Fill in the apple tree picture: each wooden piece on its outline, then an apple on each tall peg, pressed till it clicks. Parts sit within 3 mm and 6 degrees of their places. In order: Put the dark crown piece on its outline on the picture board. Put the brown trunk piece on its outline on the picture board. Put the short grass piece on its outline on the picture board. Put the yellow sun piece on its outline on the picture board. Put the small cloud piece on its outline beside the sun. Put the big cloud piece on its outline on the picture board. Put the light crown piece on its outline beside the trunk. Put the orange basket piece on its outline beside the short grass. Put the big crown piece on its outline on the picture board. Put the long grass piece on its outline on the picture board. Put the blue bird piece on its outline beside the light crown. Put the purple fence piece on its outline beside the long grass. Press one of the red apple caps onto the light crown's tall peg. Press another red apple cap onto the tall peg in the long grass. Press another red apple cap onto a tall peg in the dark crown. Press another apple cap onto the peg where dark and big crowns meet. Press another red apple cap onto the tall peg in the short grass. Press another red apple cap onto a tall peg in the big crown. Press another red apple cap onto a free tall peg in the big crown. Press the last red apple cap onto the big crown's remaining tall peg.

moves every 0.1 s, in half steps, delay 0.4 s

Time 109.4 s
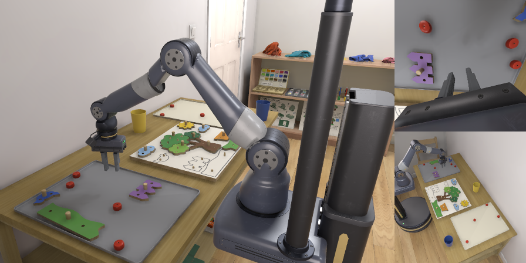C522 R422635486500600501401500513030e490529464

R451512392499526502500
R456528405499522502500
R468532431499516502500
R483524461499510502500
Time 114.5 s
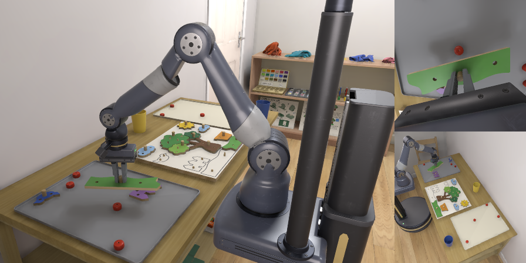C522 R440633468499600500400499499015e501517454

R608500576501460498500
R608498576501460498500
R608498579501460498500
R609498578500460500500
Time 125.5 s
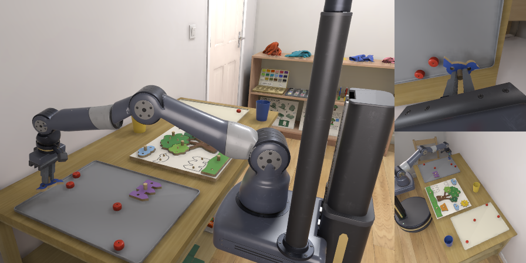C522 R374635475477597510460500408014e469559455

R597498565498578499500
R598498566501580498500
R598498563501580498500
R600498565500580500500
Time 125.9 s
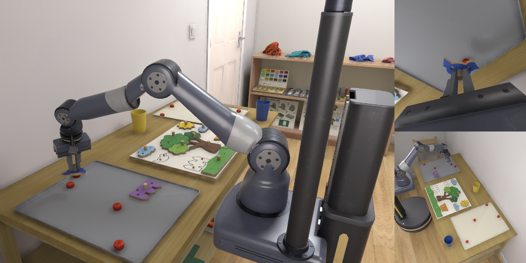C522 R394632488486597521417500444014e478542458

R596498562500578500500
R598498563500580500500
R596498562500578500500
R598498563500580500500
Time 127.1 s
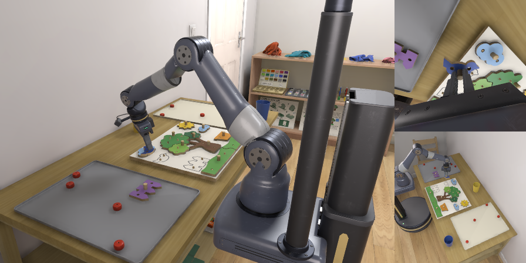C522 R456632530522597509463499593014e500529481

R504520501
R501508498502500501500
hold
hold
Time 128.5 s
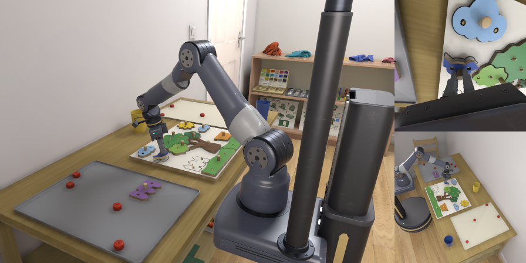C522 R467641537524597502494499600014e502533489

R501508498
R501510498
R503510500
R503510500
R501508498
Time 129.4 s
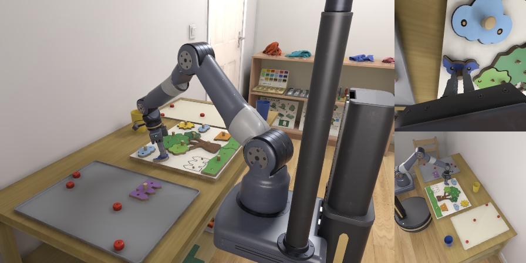C522 R467645537524597502494499600014e501535490

R501500498500500500511
hold
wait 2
R503494500
R502486501
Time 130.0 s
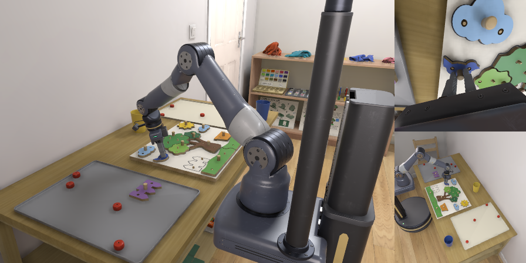C522 R467645537524597502494499600023e501535490

R499474494
R498458486500502503500
R494456459499504507504
R486466425500506510500
R479482396500508513500
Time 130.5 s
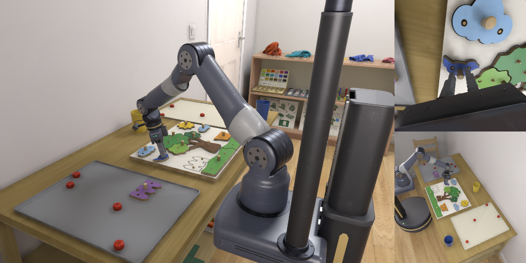C522 R467644537524597502494499600025e501534490

R475494378499510514500
R473498368497512516500
R474500366499512517500
R477512376500512516500
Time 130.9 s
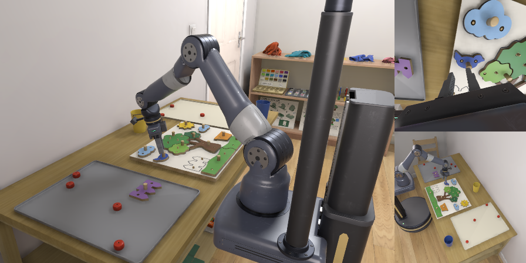C522 R465636528519598502496499600029e504527483

R478528387499510514500
R482534414498508512500
R490524451499504507500
R498516478500502503500
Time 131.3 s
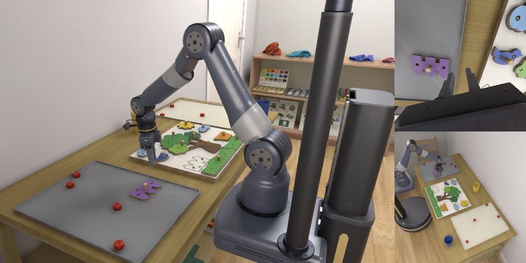C522 R459635500508600500505499600029e506518469

R499506494
R500500500
hold
hold
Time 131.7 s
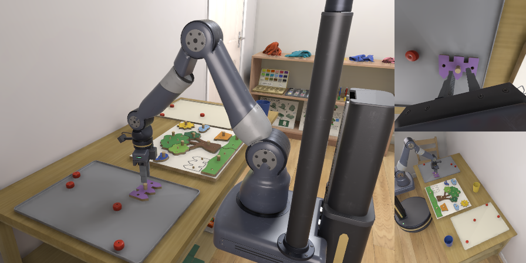C522 R455641482500600500510500599029e504517461

hold
hold
R502500501
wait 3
R502506501
R502514501
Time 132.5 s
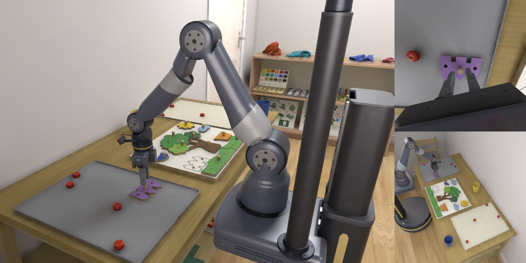C522 R455642481500600500511500599029e504517461

R502522501
R502526501
R502524501
R503518500
R501510498
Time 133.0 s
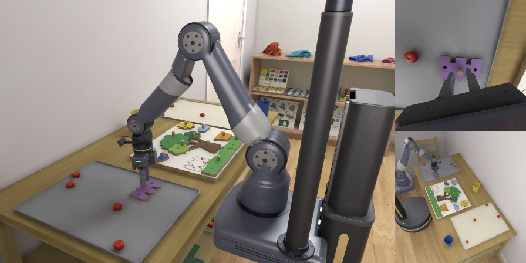C522 R454644481500600500511500599029e503518461

hold
R502500501
R502500501500500503471
hold
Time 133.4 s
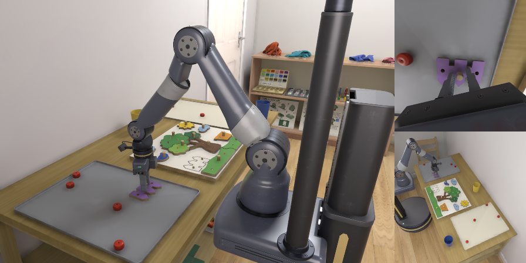C522 R455649481500600500511500599029e499521463

R503498500500500500500
hold
hold
hold
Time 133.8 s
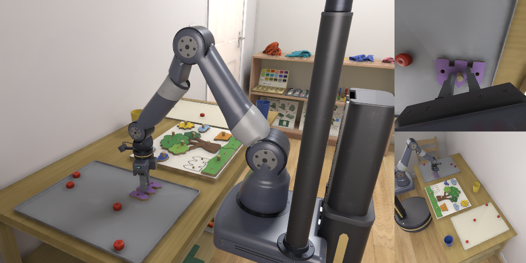C522 R454650481499600501511500599025e499521463

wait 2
R502492501
R502482501
R504462501500496500500
R507446503500490500500
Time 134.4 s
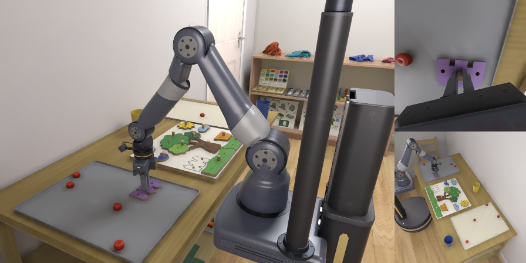C522 R455650481499600501511500599014e499521463

R516440513500474500500
R524446522500456500500
R535460530498440499500
R540476537498428499500
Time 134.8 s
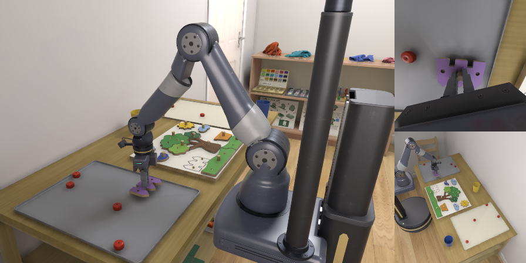C522 R455642481499600501507499600014e504517461

R543490539500422500500
R543496539499420502500
R543498539500422500500
R543498539500420500500
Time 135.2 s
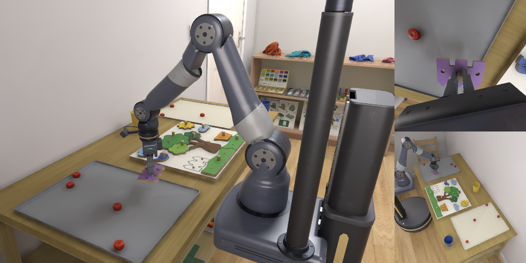C522 R461634486499600500473500596014e511513461

R542500537500422500500
R544500538500422500500
R541498538500422500500
R541498538500422500500
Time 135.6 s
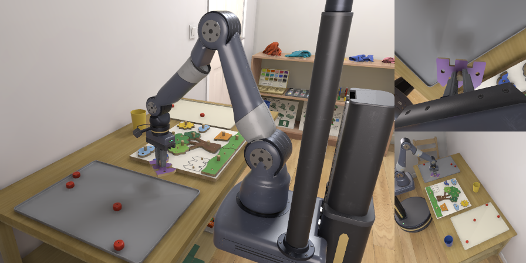C522 R469633495499600499424500565014e516511464

R541500538500422500500
R541500538500420500500
R544500538500420500500
R542498537500422500500
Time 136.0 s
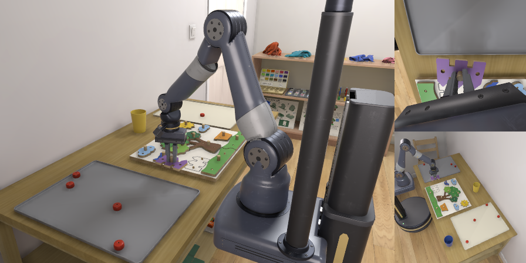C522 R479633503500600499401500511014e520511468

R541498538502422501500
R541500538502422501500
R544500538500420500500
R541500538501422498500
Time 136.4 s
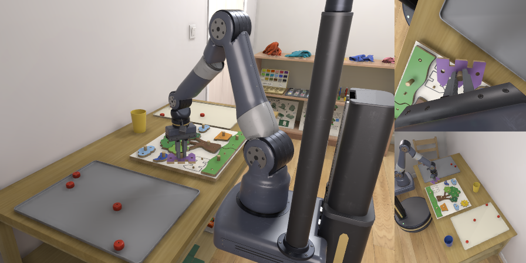C522 R488633512500600499411500454014e524511471

R536506534500430500500
R531514528500440500500
R521528519502458501500
R512540510502476501500
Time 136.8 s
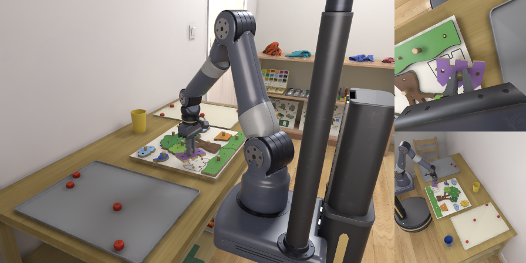C522 R497633520500600500452500412014e528511475

R505534504
R502520501
R501508498
R501502498500500500500
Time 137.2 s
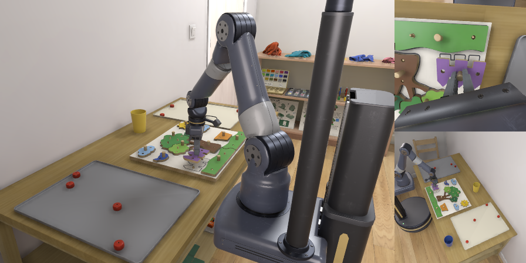C522 R503638526500600500489500401014e529513480

hold
hold
hold
hold
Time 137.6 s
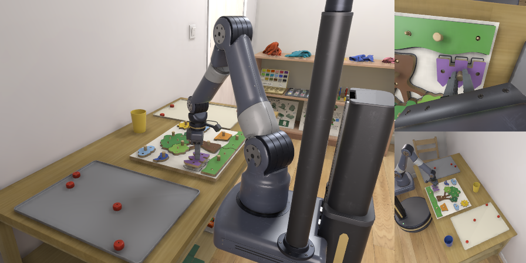C522 R503642526500600500491500400014e528515483

hold
R501498498
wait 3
R501500498
R501504498
R501508498
R501510498
R500510500
R500510500
R501510498
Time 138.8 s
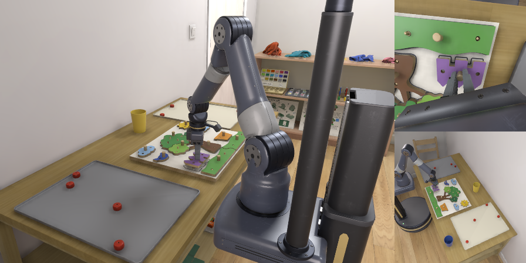C522 R503643526500600500491500400014e528515483

R501508498
hold
hold
R501500498500498500511
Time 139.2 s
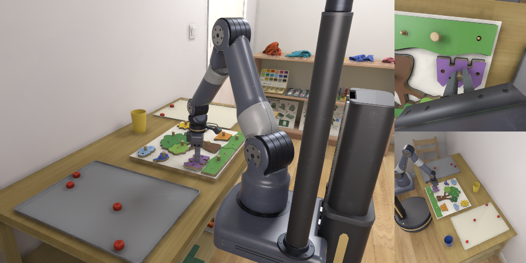C522 R503645526500600500491500400014e527516485

hold
R500500500500500500500
hold
R500496500
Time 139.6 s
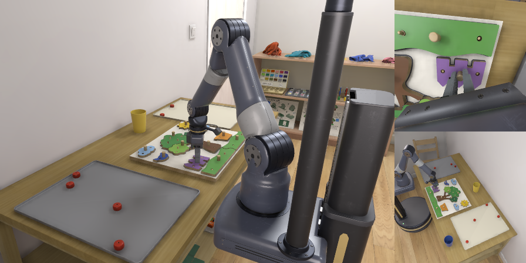C522 R503646526500600500491500400014e526517486

R500488500
R498474496
R493458489
R477454474500498500513
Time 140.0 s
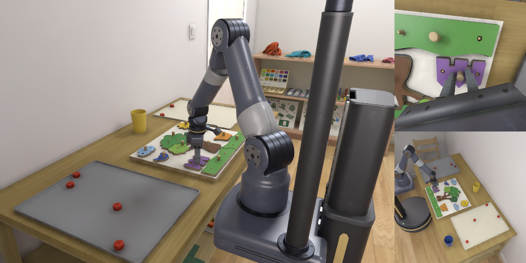C522 R503646526500600500491500400025e526517486

R453462450
R431476426500498500500
R416490412500496500500
R412498409500496500500
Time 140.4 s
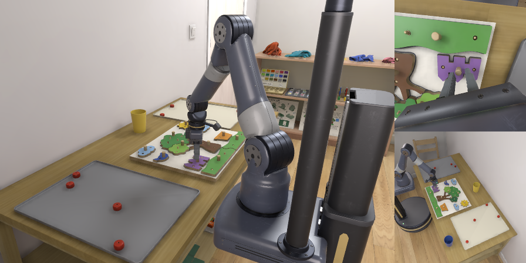C522 R502639524500600501491501400025e528514482

R409500406499496502500
R406500404499494502500
R407500405
R408500403499496502500
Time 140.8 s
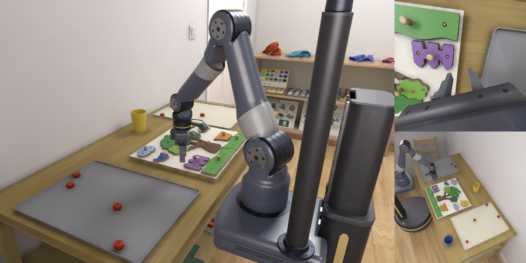C522 R486635508501600501494501400038e524511471

R408500403499496502500
R409504406499496502500
R407512405499496502500
R413524410499496502500
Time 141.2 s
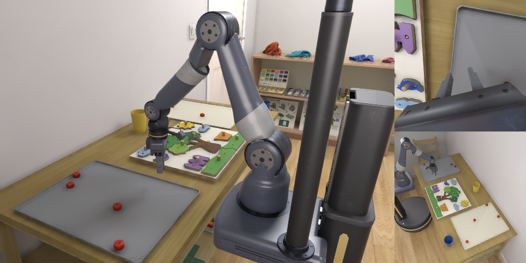C522 R466635487500600501497501400038e515512463

R425540421499496502500
R442542441499496502500
R465530464
R486516486
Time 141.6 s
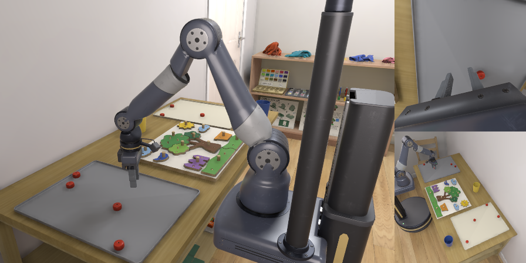C522 R446637467500600501500501400038e504516454

R497506497
hold
hold
hold
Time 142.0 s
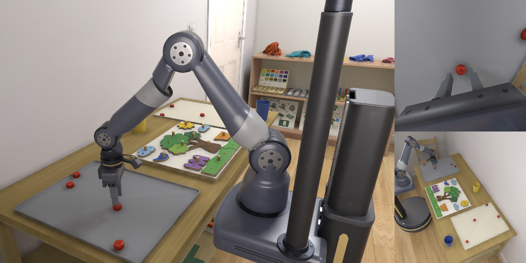C522 R435644455500600501502501400038e493523448

hold
hold
R503498503
hold
R503498503
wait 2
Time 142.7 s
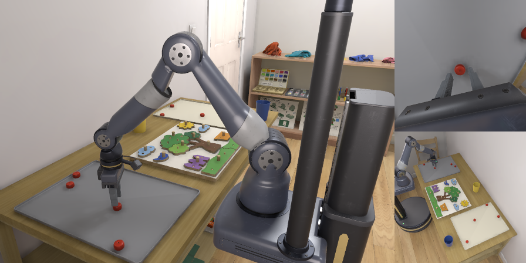C522 R435645455499600500502500400038e492524448

R502506501
R500514500
R500522500
R502526501
R502524501
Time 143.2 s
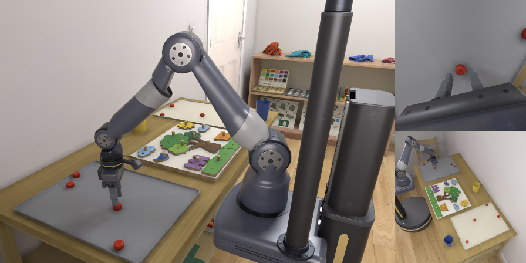C522 R435645456499600500502500400038e492524449

R502516501
R503508500
R503504500
hold
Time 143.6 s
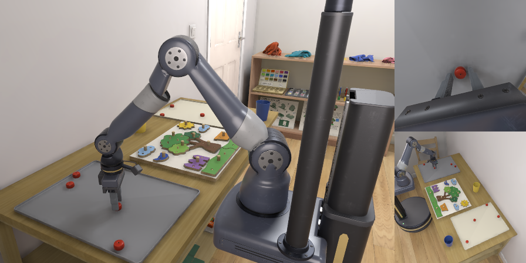C522 R435650456499600500502500400038e489526449

hold
R502498501499500502462
hold
R502500501500500500500
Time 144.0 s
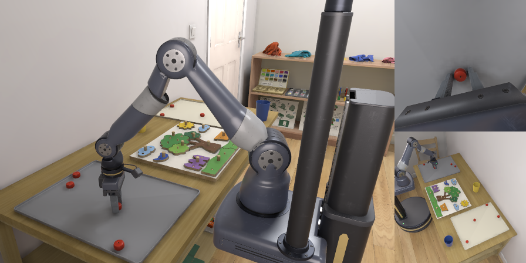C522 R435652456499600500502500400038e488528449

hold
hold
hold
R503492500
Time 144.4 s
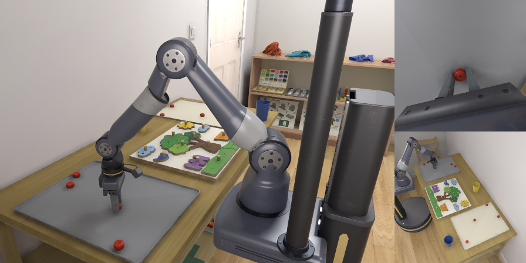C522 R434652456499600500502500400029e488528449

R503482500
R503464505
R509450515
R518442538
R531444563
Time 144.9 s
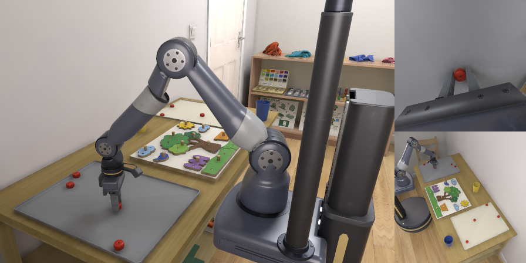C522 R435651456499600500502500400028e488527449

R542456588
R550472607
R555488616
R554496618
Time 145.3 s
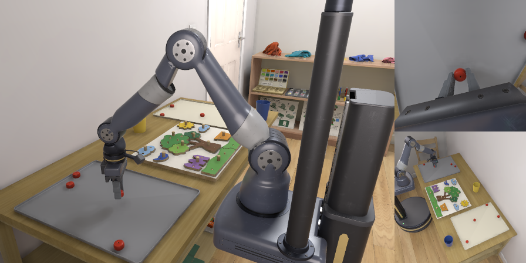C522 R437640461499600500502500400028e494522450

R554500618
R554500618
R554500618
R554500618
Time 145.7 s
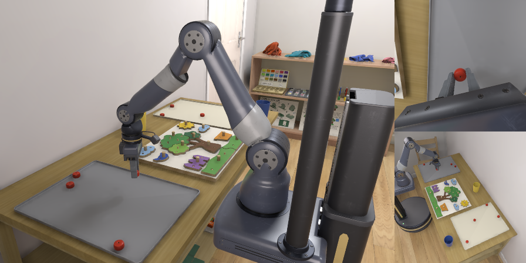C522 R448635484499600500502500400028e503517460

R554500618
R554498618
R554498615
R554500615
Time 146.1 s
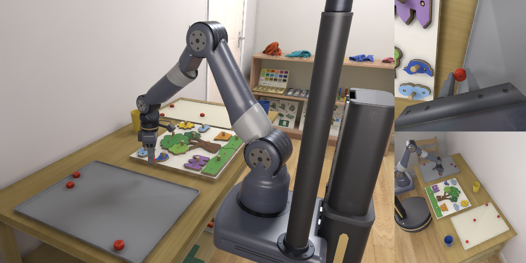C522 R459635510499600500502500400028e508518472

R551502613
R547506604
R539518580
R527530553
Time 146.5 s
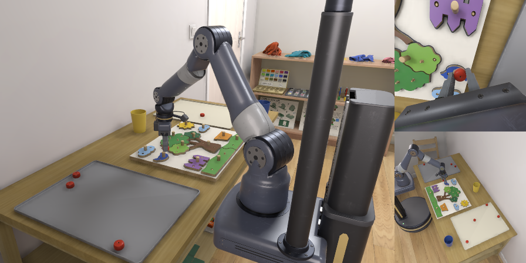C522 R471635536499600500502500400028e513522485

R513526526
R504516508
R500508500
hold
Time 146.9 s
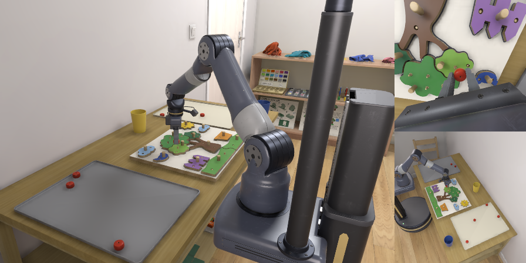C522 R480638556500600500502500400028e517529497

hold
hold
hold
hold
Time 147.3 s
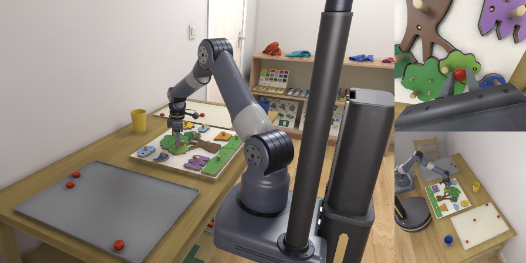C522 R481642558500600500502500400028e516532500

R501498496
hold
R500498497
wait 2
R501500498
R501502498
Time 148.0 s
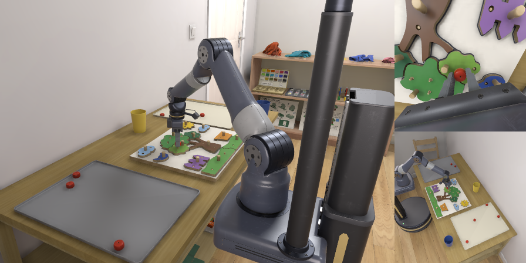C522 R481642558500600500502500400028e516532500

R501506498
R501508498
R501510498
R501510498
R501510498
